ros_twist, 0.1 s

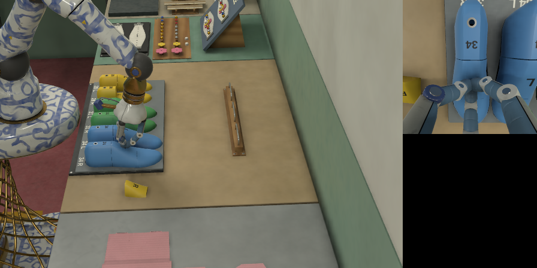R 394 -193 76, -24 0 -97, 48 87 -11, 0, tips 0 -4 146, 6 4 146, -5 5 148. Base. Camera 569 -1643 1078, 3 83 -56, 100 -4 -2

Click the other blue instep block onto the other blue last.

twist: {linear: {x: 0.000, y: 0.000, z: 0.000}, angular: {x: 0.00, y: 0.00, z: 0.00}}
gripper: {position: 0.066}
thumb: {thumb_x: 0.000, thumb_y: 0.020, thumb_z: -0.038}
index: {index_x: -0.006, index_y: -0.014, index_z: -0.048}
middle: {middle_x: 0.007, middle_y: -0.011, middle_z: -0.055}
cmd_vel: {linear: {x: 0.000, y: 0.000}, angular: {z: 0.00}}
